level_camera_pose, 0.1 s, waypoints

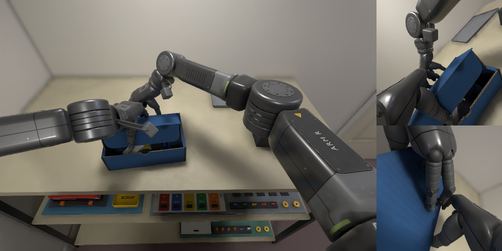R -144 469 475, 0 100 1, -100 0 -9, 79, tips 15 -1 124, 23 93 125, 6 94 125, -10 40 66, -21 39 60. L -143 419 371, -3 98 18, -18 17 -97, 96, tips 14 10 124, 24 -106 124, 7 -106 125, -10 -41 67, -21 -39 60. Base. Head -13 42. Camera 525, 2 73 68, 100 -2 0
R464617369500600501400500491079t500500500i500500500m500500500r500500500l500500500 L464605343497598518482517403096t500500500i500500500m500500500r500500500l500500500 B500500500 E500500

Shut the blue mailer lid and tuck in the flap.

R464617368500600501401501489079t503500500i504501501r500499499 L464605344497598518482517403086t499496501i500501500 E499500
